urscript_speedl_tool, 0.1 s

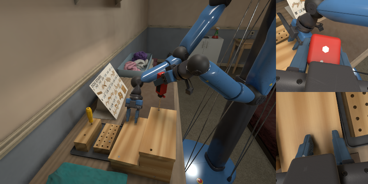R -36 565 614, -14 84 -52, -97 -1 25, 40. L 111 316 620, -47 62 63, 81 1 59, 46. Base. Camera 681, 0 52 85, 100 0 0

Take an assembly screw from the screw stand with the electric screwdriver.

speedl(in_tool([0.000, 0.000, 0.000, 0.00, 0.00, 0.00]), a=5) # right
rq_move(146) # right
speedl(in_tool([-0.004, 0.001, 0.003, 0.00, 0.00, 0.00]), a=5) # left
rq_move(157) # left
set_base([0.000, 0.000, 0.00])
